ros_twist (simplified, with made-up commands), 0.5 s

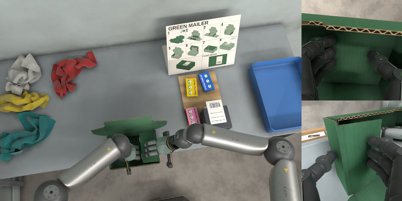R 514 55 72, 1 48 -88, 3 88 48, 53, tips 0 -36 145, 23 34 147, 0 34 147, -23 34 147. L 518 183 21, 0 -1 -100, 3 100 -1, 54, tips 0 36 145, 23 -34 147, 0 -35 147, -23 -34 147. Base. Camera 349 106 1302, 31 -6 -95, -17 -99 0

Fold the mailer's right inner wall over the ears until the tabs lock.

right_twist: {linear: {x: -0.001, y: 0.000, z: -0.038}, angular: {x: -0.60, y: 0.02, z: 0.00}}
right_gripper: {position: 0.038}
right_thumb: {thumb_x: 0.000, thumb_y: 0.012, thumb_z: -0.001}
right_index: {index_x: 0.000, index_y: -0.010, index_z: -0.001}
right_middle: {middle_x: 0.000, middle_y: -0.011, middle_z: 0.000}
right_ring: {ring_x: 0.000, ring_y: -0.010, ring_z: -0.001}
left_twist: {linear: {x: 0.000, y: 0.001, z: 0.000}, angular: {x: 0.00, y: 0.00, z: 0.00}}
left_gripper: {position: 0.039}
left_thumb: {thumb_x: 0.000, thumb_y: 0.000, thumb_z: -0.002}
left_index: {index_x: 0.000, index_y: 0.002, index_z: 0.001}
left_middle: {middle_x: 0.000, middle_y: 0.002, middle_z: 0.000}
left_ring: {ring_x: 0.000, ring_y: 0.000, ring_z: 0.000}
cmd_vel: {linear: {x: 0.000, y: 0.000}, angular: {z: 0.000}}
